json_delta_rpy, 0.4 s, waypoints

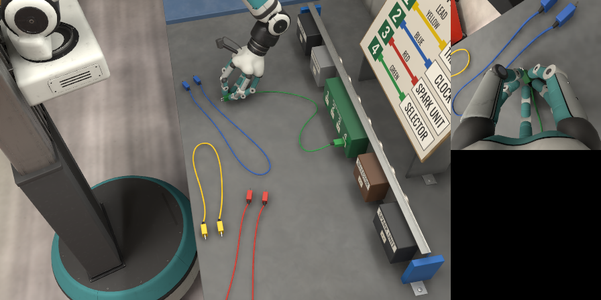R 482 -97 27, -57 0 -82, 82 -1 -57, 24, tips 0 -20 146, 19 -7 147, 12 16 147, -12 16 147, -19 -6 146. Base. Camera 113 -984 1016, 21 56 -80, 90 -43 -7

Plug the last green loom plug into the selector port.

{"arm": {"position": {"x": -1.3, "y": 0.3, "z": -9.7}, "rotation": {"roll": 0.0, "pitch": -0.1, "yaw": 0.0}, "grip": 0.09, "thumb": {"thumb_x": 0.0, "thumb_y": 5.0, "thumb_z": 0.0}, "index": {"index_x": -5.0, "index_y": 2.0, "index_z": 0.0}, "middle": {"middle_x": -4.0, "middle_y": -4.0, "middle_z": 0.0}, "ring": {"ring_x": 3.0, "ring_y": -4.0, "ring_z": 0.0}, "little": {"little_x": 4.0, "little_y": 1.0, "little_z": 0.0}}}
